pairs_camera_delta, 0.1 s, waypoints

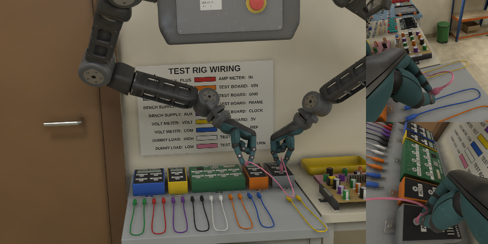R 325 130 1691, 1 98 20, -92 -7 37, 0, tips 15 39 124, 16 56 125, 6 44 64, -10 42 56. L 188 115 1535, 6 95 -29, -100 5 -4, 0, tips 15 -37 125, 16 -58 126, 7 -44 63, -10 -42 56. Base. Camera 610, -4 -97 -23

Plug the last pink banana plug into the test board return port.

R: position x=+3 y=+8 z=-2 rotation rx=-0.2 ry=+0.0 rz=-0.2 thumb thumb_x=+1 thumb_y=+6 thumb_z=-2 index index_x=+1 index_y=-6 index_z=-2 middle middle_x=+0 middle_y=+0 middle_z=+0 ring ring_x=+0 ring_y=+0 ring_z=+1 | L: position x=+0 y=+0 z=-1 thumb thumb_x=+1 thumb_y=-13 thumb_z=-4 index index_x=+2 index_y=+13 index_z=-4 middle middle_x=+0 middle_y=+0 middle_z=+0 ring ring_x=+0 ring_y=+0 ring_z=+0 | base forward=+0 left=+0 turn_left=+0.0
